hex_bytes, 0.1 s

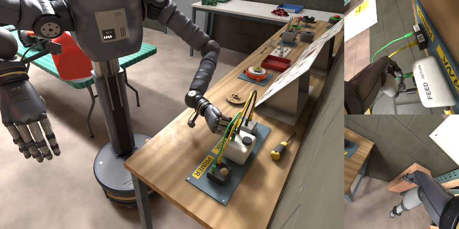R -295 355 351, 0 100 0, 56 0 -83, 96, tips 15 -12 123, 21 106 124, 4 106 125, -13 107 122, -28 104 102. L 227 510 520, 91 17 -37, 33 23 92, 0, tips 16 -39 107, 19 -52 108, 7 -45 63, -10 -43 56, -22 -42 51. Base. Camera 626, 0 63 77, 100 0 0

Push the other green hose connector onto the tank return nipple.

8008008008008008000008008008008008008008008008008008008008008008007ED8017FA800800800FFC800800800800800800800800800800800800800800800800800800
